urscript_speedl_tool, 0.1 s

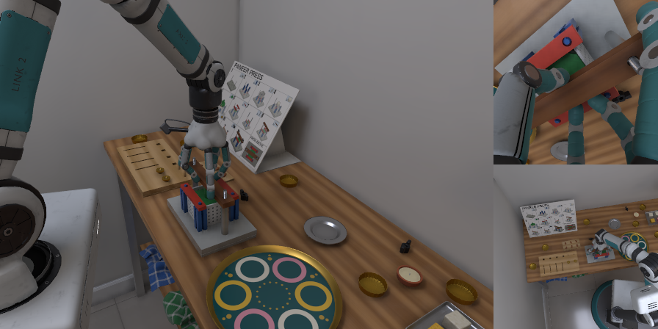R -89 465 770, -2 100 -3, 86 3 51, 30, tips 0 -25 147, 90 -29 145, 13 18 146, -13 18 146, -88 -29 145. Base. Camera 1416, 2 49 87, 100 -3 0

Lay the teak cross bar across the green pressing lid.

speedl(in_tool([0.000, 0.000, 0.000, 0.00, 0.00, 0.00]), a=5)
rq_move(197)
set_thumb([0.000, -0.030, -0.001])
set_index([0.026, -0.009, -0.009])
set_middle([0.020, 0.028, -0.001])
set_ring([-0.015, 0.027, 0.000])
set_little([-0.029, -0.009, -0.009])
set_base([0.000, 0.000, 0.00])
